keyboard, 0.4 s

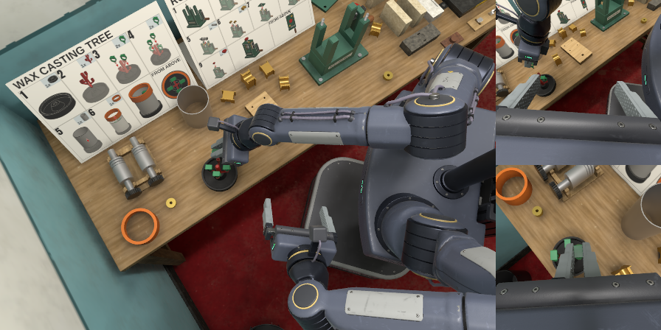R -96 917 295, -57 82 2, 2 0 100, 12. L 86 771 119, -4 60 80, 97 20 -11, 110. Base. Camera 1873, -2 96 27, 100 2 0

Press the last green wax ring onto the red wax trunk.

R> f26 w1 k1 x12
